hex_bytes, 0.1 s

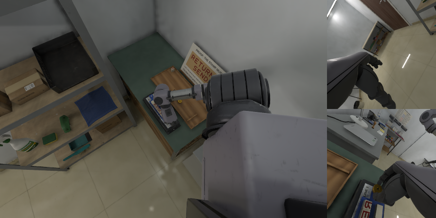R 50 876 313, 1 100 0, 41 -1 -91, 20, tips 18 24 125, 22 62 126, 5 56 125, -12 43 55, -28 40 51. L -150 818 -324, -3 94 -34, 96 12 25, 96, tips 15 12 123, 26 -105 124, 5 -106 125, -16 -106 122, -40 -102 103. Base. Head -83 66. Camera 1751, 0 91 41, 100 0 0

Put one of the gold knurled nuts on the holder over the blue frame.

7F28098087DB82E800F33800800800800800800800800800800800800800800800800800800800800800000800800800800800800800800800800800800800800800800800800800800
